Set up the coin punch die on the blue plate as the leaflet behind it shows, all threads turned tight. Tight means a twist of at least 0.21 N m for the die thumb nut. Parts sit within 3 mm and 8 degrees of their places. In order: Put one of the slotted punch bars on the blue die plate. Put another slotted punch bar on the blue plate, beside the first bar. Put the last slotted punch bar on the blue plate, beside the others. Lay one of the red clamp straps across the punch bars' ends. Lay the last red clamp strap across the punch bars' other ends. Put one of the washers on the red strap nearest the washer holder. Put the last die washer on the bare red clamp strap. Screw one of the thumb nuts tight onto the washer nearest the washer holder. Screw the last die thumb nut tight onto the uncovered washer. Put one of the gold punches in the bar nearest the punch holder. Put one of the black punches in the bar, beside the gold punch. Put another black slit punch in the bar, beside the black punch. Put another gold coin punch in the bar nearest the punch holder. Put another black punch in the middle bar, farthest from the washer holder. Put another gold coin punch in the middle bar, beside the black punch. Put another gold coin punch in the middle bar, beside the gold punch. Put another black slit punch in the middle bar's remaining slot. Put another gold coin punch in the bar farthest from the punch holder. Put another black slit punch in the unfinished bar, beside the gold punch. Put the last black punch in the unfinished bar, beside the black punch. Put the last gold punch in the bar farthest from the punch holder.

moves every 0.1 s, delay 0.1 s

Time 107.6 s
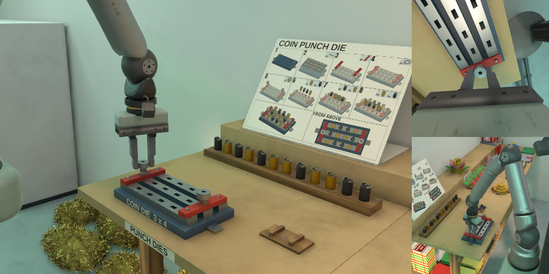C517 R464584469500600500405500468027e424450438

R499500499500554500500
R499500499500554500500
R499500499500554500500
R499500499500554501500
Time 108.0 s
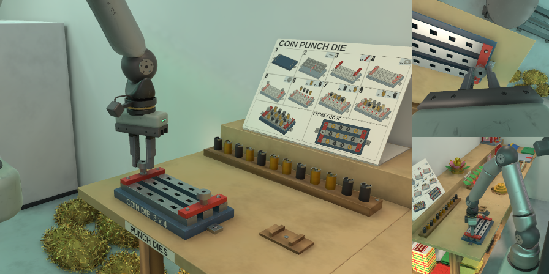C517 R464584469500600500407500538027e421449444

R499500499500553501500
R499500499500554500500
R499500499500554500500
R499500499500554501500
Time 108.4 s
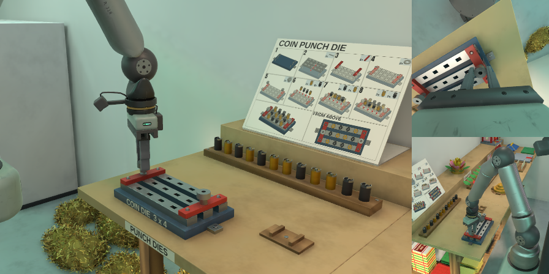C517 R464584469500600500464500593027e419449450

R499500499500554501500
R499500499500553500500
R499500500500553500500
R499500500500554500500
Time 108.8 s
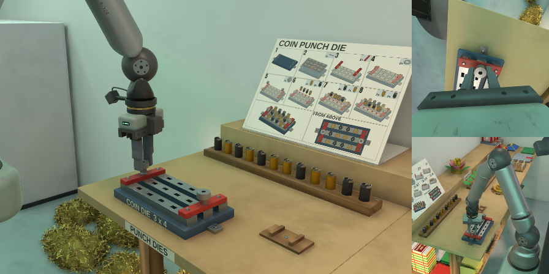C517 R464584469500600500553500585027e416449456

R499500500500554500500
R499500500500554500500e496501510
R499500500500554500500
R499500500500553500500
